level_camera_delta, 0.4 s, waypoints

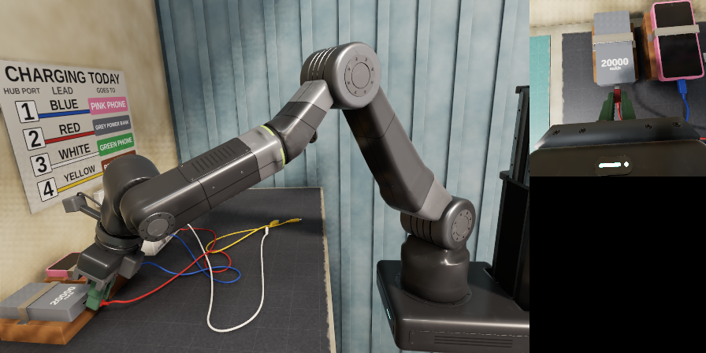R -305 314 460, -48 88 9, 15 -2 99, 11. Base. Camera 371, -2 26 97, 100 7 0

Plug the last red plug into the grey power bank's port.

R484500502500500500489 B500500500
